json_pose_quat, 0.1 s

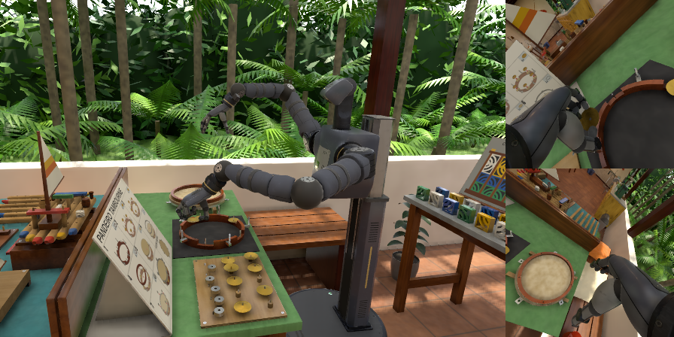R 549 -308 328, 0 0 -100, 100 0 0, 96, tips 15 -12 123, 21 106 124, 4 106 125, -13 107 122, -28 104 102. L 658 182 82, 2 0 -100, -100 8 -2, 23, tips 17 -20 107, 17 -72 108, 6 -45 64, -10 -41 58, -22 -42 52. Base. Camera 652 1300 581, -17 -95 -26, -99 17 4
{"right": {"position": [0.549, -0.308, 0.328], "rotation": [0.000, 0.707, 0.707, 0.000], "gripper": 0.096, "thumb": [0.015, -0.012, 0.123], "index": [0.021, 0.106, 0.124], "middle": [0.004, 0.106, 0.125], "ring": [-0.013, 0.107, 0.122], "little": [-0.028, 0.104, 0.102]}, "left": {"position": [0.658, 0.182, 0.082], "rotation": [0.007, -0.678, 0.735, -0.008], "gripper": 0.023, "thumb": [0.017, -0.020, 0.107], "index": [0.017, -0.072, 0.108], "middle": [0.006, -0.045, 0.064], "ring": [-0.010, -0.041, 0.058], "little": [-0.022, -0.042, 0.052]}, "base": [0.000, 0.000, 0.000]}

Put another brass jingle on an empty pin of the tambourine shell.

{"left": {"position": [0.688, 0.140, 0.078], "rotation": [0.009, -0.679, 0.734, -0.011], "gripper": 0.008, "thumb": [0.017, -0.024, 0.106], "index": [0.018, -0.067, 0.106], "ring": [-0.011, -0.042, 0.057]}}
